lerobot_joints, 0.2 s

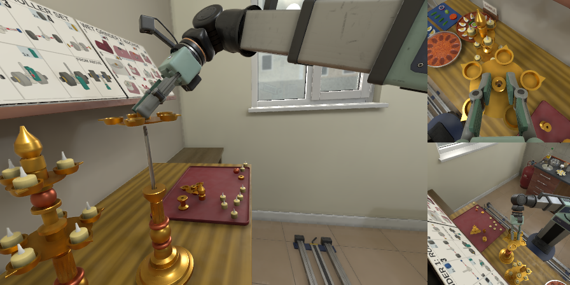R joints 34 106 86 83 46 -92 110, 674 -222 382, 54 51 -67, 69 -73 0, 24. Torso joints 694. Camera 474 121 403, 19 -95 -25, -98 -18 -6
{"j1.pos": 34.0, "j2.pos": 105.9, "j3.pos": 86.1, "j4.pos": 82.6, "j5.pos": 46.2, "j6.pos": -91.7, "j7.pos": 110.2, "grip.pos": 25, "t1.pos": 693.7}

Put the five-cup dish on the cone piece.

{"j1.pos": 34.0, "j2.pos": 105.6, "j3.pos": 85.2, "j4.pos": 81.7, "j5.pos": 46.4, "j6.pos": -91.5, "j7.pos": 109.9, "grip.pos": 14, "t1.pos": 693.9}
